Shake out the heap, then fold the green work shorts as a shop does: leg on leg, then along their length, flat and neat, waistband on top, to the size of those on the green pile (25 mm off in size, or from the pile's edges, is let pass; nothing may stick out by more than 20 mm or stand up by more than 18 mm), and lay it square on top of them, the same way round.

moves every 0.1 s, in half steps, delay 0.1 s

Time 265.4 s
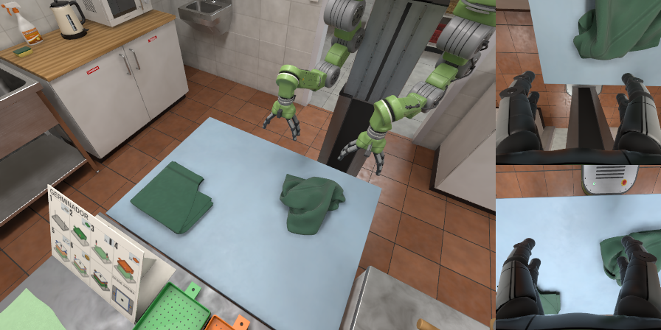C551 R539686454500600500586500448126t518426647i518574647m482574647r482426647e589649506 L612686408500600500414500551126t518574647i518426647m482426647r482574647e671642454

hold
L501502492500486500500
L499504483500470500500
L498506478500464500500
L498506476500466500500
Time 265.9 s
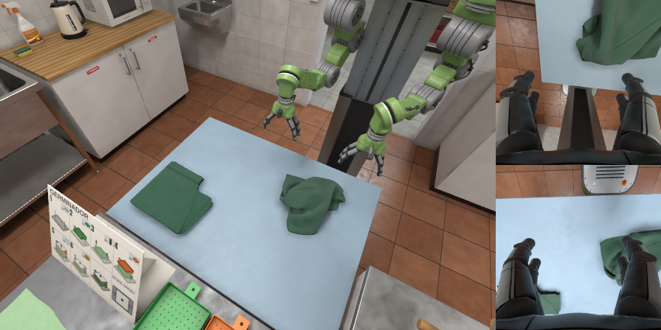C551 R539686454500600500586500448126t518426647i518574647m482574647r482426647e589649506 L612687405500600500407500536126t518574647i518426647m482426647r482574647e669644452

L499506477500466500500
L498506478498464501500
L498504478498464501500
L499504480500466500500
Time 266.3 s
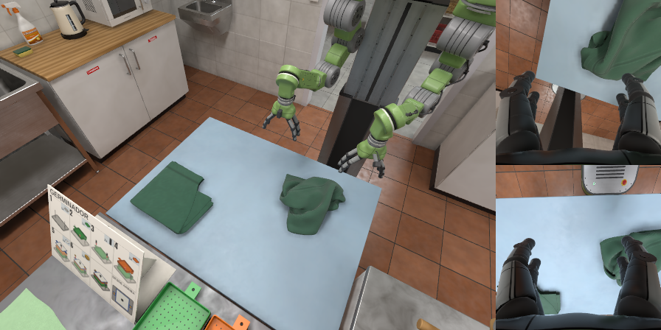C551 R539686454500600500586500448126t518426647i518574647m482574647r482426647e589649506 L611689400500600500401500510126t518574647i518426647m482426647r482574647e667646449

L499506480500466500500
L499506477498466501500
L499504477498464501500
L498504478500464500500
